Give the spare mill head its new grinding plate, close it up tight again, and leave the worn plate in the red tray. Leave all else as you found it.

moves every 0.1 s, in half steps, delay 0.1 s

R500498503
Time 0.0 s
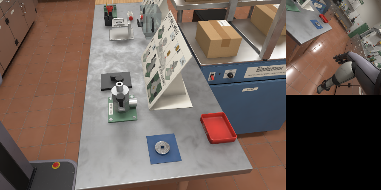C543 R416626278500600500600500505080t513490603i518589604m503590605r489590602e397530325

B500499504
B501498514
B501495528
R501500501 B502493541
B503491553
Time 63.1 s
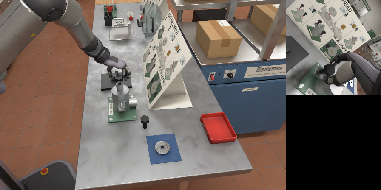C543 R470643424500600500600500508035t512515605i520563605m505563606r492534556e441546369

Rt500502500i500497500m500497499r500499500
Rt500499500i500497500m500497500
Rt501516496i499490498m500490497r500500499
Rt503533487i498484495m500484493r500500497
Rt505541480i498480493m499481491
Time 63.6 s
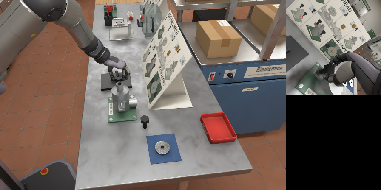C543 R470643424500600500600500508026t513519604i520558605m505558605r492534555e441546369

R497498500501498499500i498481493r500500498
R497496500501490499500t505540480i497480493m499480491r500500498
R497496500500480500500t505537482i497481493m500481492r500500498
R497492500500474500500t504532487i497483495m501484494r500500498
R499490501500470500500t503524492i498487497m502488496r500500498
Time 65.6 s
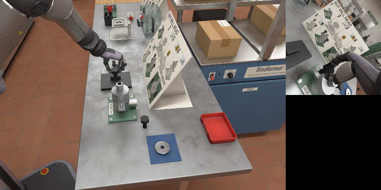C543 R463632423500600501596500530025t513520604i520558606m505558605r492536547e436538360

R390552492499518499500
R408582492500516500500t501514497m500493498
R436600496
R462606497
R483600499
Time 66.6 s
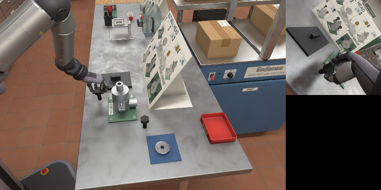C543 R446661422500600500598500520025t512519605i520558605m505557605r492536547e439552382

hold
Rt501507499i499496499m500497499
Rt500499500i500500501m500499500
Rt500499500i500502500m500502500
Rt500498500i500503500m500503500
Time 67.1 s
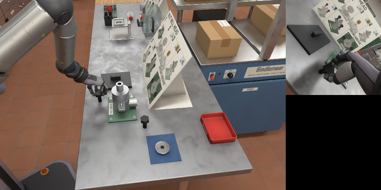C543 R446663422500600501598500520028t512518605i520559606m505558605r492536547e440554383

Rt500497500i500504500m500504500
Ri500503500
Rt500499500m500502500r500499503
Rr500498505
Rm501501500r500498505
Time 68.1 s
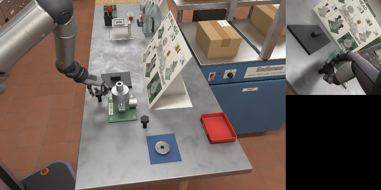C543 R446663422500600501598500520035t512516605i520563606m505563605r492534555e440554383

R500448500t500484500i499516500m500516500
R499424501t500477499i500523499m500523500
R497416500t501481499
R497414500
R499414499
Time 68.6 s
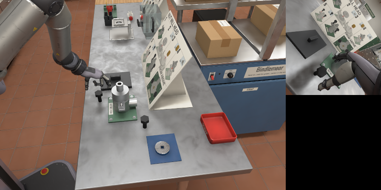C543 R446650422500600501598500520080t513491604i520587605m506587606r492534555e436544377

R503416497
R512418495m500501500
R529430487497502500500
R546444479497504500500
R562462473500506500500
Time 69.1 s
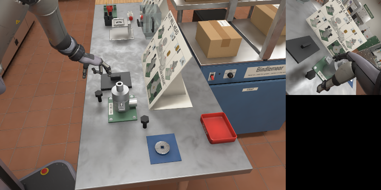C543 R450635420500600500598500520080t513491604i520587605m506588606r492534555e432535365

R569476469500508500500
R574484465500508500500
R575488466500508500500e520508454
R574494468500508500500e523512460
R569506469499508499500e524516470
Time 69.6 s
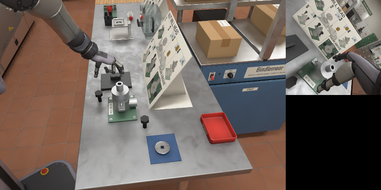C543 R463632414499600500599500515080t513491604i520587605m506588606r492534555e434535357

R551530475499506499500
R530554486
R512570495
R503576500
R499568501
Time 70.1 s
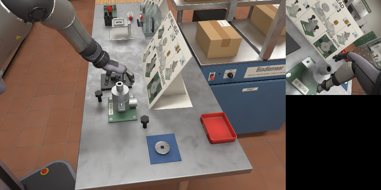C543 R471640410500600500599500512080t513491604i520587605m506588606r492534555e439540356

R497556503
R497536500
hold
hold
Rt500507501i500495501m500497500
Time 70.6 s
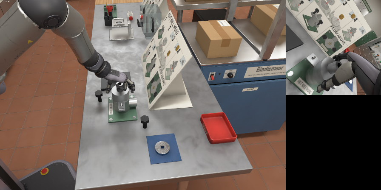C543 R471649410500600500599500512080t513491604i520587605m506588606r492534555e444546361

Rt500513501i500487501m500489500
Rt499507500
Rt499504500i500497500m500491500
Rt500499500i499504500
Rt500511501i499497500
Rt502530498i499486500m500489498r500500498
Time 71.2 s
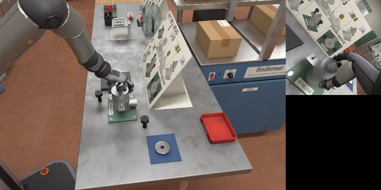C543 R471649410500600500599500512068t513498604i520580606m506577606r492534555e444546361

Rt503545491i499477499m499480496
Rt504547488i499476498m499477495r500500497
Rt504545489i498476498
Rt503541491i498478499m500479496r500500498
Rt503537493i498480499m500481497r500500498
Rt502532495i499483500m500484498r500500498
Rt502529497i499485500m500485498r500500498
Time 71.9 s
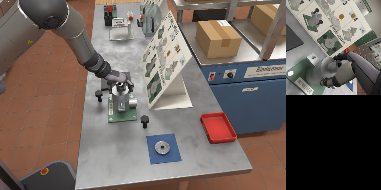C543 R471649410500600500599500512062t512503605i520578606m505577605r492534551e444546361

Rt502527497i499486500m500486498r500501498
R497490503t502524498i499487500m500487499r500501498
R497478503m501488499
R499460501t501524498r500501499
R499442501r500501499
R497418500
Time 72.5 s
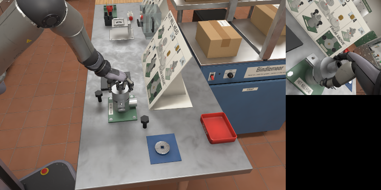C543 R472646410500600500599500512062t513502605i520578606m505577605r492535548e442543359

R497394500
R502400476
R511434438
R520478400e488494395
R525512377
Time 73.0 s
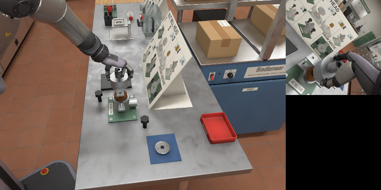C543 R473629405500600500599500512062t513502605i520578606m506577605r492536547e435535345

R525530368
R526536365
R522546374
R521560381
R517580406e519566426
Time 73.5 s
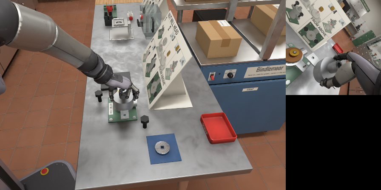C543 R478636379500600500599500512062t513502605i520578606m506577605r492536547e434541324

R510602440e541588444
R504610472e555602463
R499606490
R499592499
R497574500
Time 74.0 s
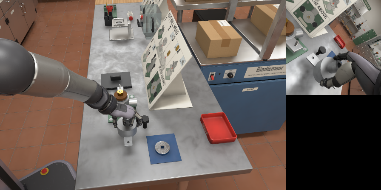C543 R480654369500600500599500512062t513502605i520578606m506577605r492536547e441555317

R497556500
R497540500
R499524501
hold
R499504501t501512500i499494500m500494499
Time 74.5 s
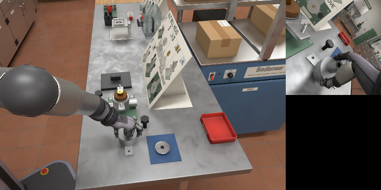C543 R480666368500600500599500512062t513502605i520578606m506577605r492536547e446566316

Rt500499500i500499500m500499500
Rt500499500i500501500m500501500
Rt500498500i500503500m500503500
Rt500497500i500504500m500504500
R499498501t500494500i500505500m500505500r500499502
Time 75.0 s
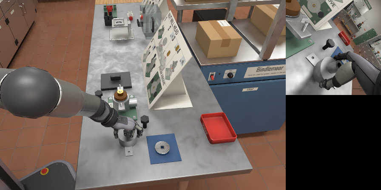C543 R480667368500600500599500512069t513499604i520581605m506580605r492536547e446566316

Rt500496500i500502500r500499504
Rr500498505
Rr500499505
Rr500499504
Rr500500503
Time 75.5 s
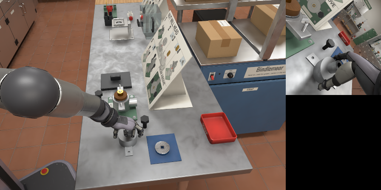C543 R480667368500600500599500512076t513495604i520583605m506584605r492534553e446566317

hold
hold
R499470501t500498500i500502500m500502500
R497438503e475450493
R497404508t500499500e460420498
R493390520500504500500t500505500i500495500m500496500e456408511
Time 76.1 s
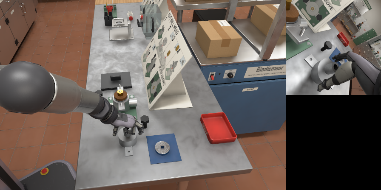C543 R480659369500600500599500512080t513493604i520585605m506585605r492534555e443560316

R488404552500512500500t500513500i500488500m500488500
R481430588500522500500i500489500
R475454615499528501500t500510500i500489500m500488500
R472466629499532501500t500503500i500499500m500496500
R467470633500532500500t500506500i499497500m500497500r500500499
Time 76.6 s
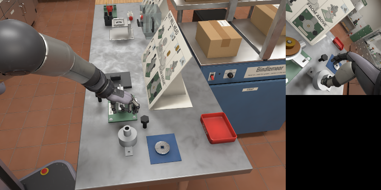C543 R477645385500600500600500498051t513507605i520571606m506571605r492534555e444549331

R466474634500532500500t500503500i500497500m500497500r500500501
R466480626501528501500t500504500m500495500
R470490612501524501500t500499500i500499500m500499500r500500501
R477516578501518501500t500505500i500498500m500498500r500500499
R485542543t500503500i500497500r500500499
